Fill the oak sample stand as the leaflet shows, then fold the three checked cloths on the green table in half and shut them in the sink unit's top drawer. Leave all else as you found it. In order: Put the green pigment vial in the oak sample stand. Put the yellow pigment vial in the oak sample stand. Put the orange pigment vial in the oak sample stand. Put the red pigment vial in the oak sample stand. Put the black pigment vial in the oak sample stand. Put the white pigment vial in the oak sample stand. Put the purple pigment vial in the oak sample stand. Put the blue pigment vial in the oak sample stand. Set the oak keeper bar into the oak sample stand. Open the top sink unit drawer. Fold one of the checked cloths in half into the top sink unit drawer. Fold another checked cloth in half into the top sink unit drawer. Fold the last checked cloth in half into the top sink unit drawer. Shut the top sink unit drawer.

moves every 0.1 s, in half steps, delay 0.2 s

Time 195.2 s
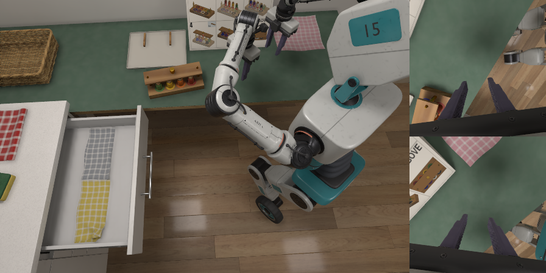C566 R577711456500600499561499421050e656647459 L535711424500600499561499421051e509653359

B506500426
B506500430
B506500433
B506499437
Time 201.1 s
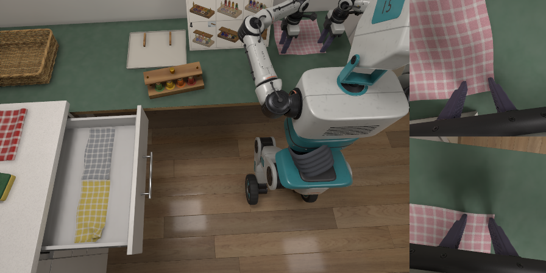C566 R648748489500600501503501400049e707665442 L597748487500600501504501400052e538673440

R505506459 L505506459
R505504459 L505506459
R505504459 L502506458
R503504460 L503506460
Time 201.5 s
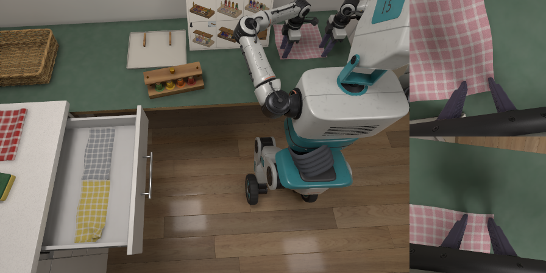C566 R649748481500600501503501400052e710663440 L598748479500600501504501400052e534671438

R504504462 L504506462
R503504464 L502508462
R502504469 L501508467
R503504471 L502506469
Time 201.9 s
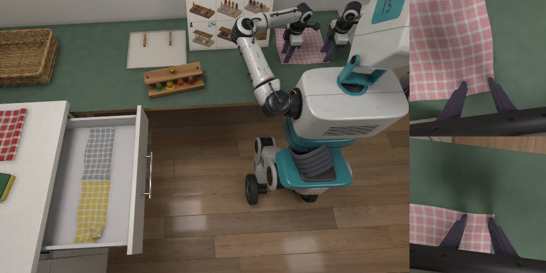C566 R649748473500600501503501400052e714662438 L598748472500600501504501400052e531671437

R503504475 L502506473
R502504480 L500508480
R501504487 L500506485
R501506491
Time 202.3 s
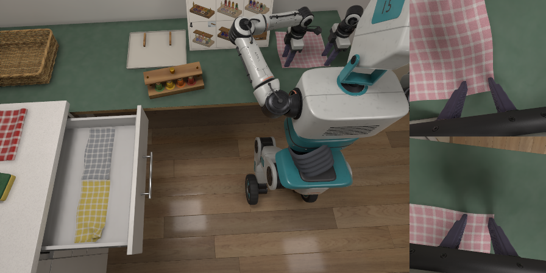C566 R649748468500600501503501400052e715661436 L598748467500600501504501400052e530670436

L501506491
L500506494498500501497
L500506496498500501490
L500506496498500501497
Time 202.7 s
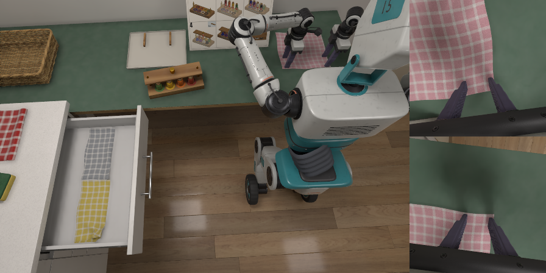C566 R650748467500600501503501400052e716661436 L598748465500600500504500400053e530670436

hold
L499506498500500500505
hold
hold
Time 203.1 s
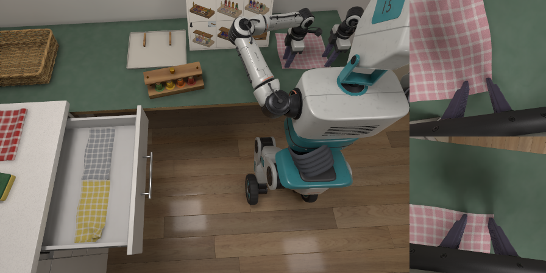C566 R650748467500600501503501400052e716661436 L598748465500600500504500400052e530670436

hold
R500496496498498501500 L499498498
R500486496498496501500 L500488500500498500500
R500472506500494500500 L500474506500496500500
R499468518 L498468516500496500500
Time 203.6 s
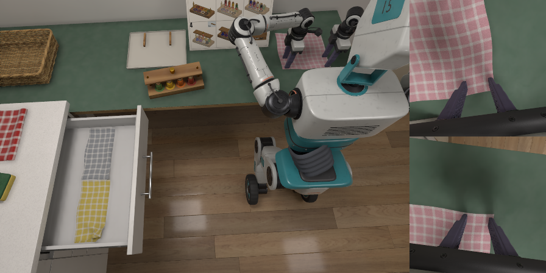C566 R650748467500600500504500400052e716661436 L598748465500600500504500400052e530670436

R497480529497498499500 L496480528
R496494538 L496494536
R498500542 L495500541
R496500543 L495500541
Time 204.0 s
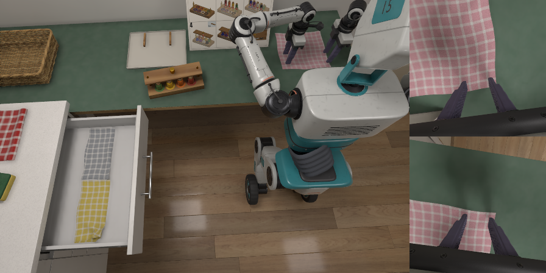C566 R649742472500600499507499400052e714661437 L598742469500600500506500400052e531669436

R496502543 L495500541e516500506
R496502543 L495500541
R498504542 L496504538
R498508538 L496510536
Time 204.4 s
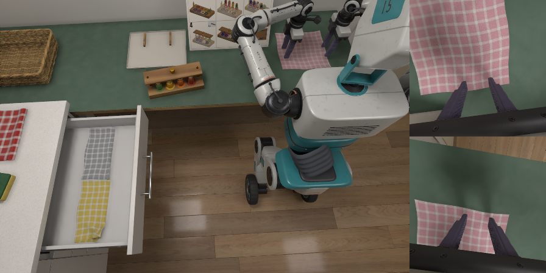C566 R649742481500600498507498400052e709663440 L597742479500600499506499400052e535670438

R498518527 L497518525
R499526513 L498526512
R500522504 L500522504
R501514502 L500512500
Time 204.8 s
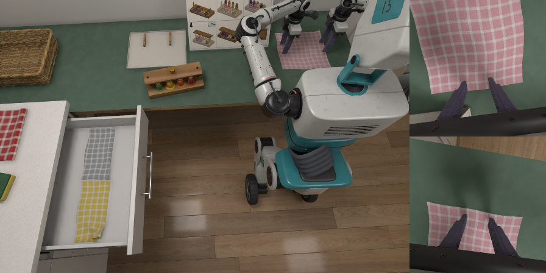C566 R648745488500600498507498400052e706666443 L596745485500600499506499400052e537673440

R500506500 L500506500
hold
L500500500
hold
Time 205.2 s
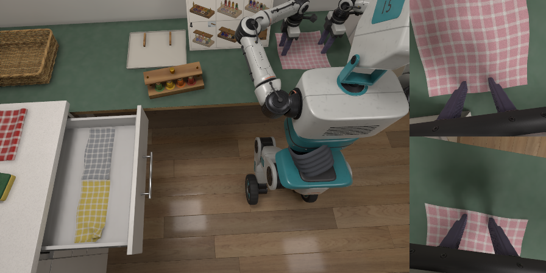C566 R648748488500600499507499400052e706667443 L596748485500600500506500400052e537674440

hold
R500502500 L500502500
R500504500 L500506500
R500506500 L500508500
R500506500 L500510500
R500506500500498500500
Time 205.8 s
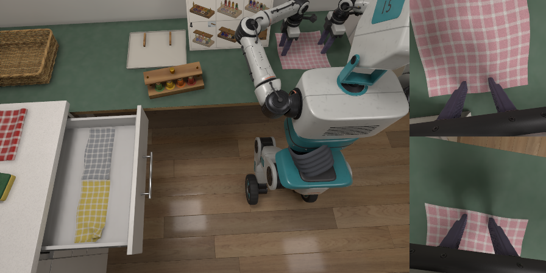C566 R648748488500600499507499400052e706667443 L596748485500600500506500400052e537674440

hold
R500508500 L500508500
hold
hold
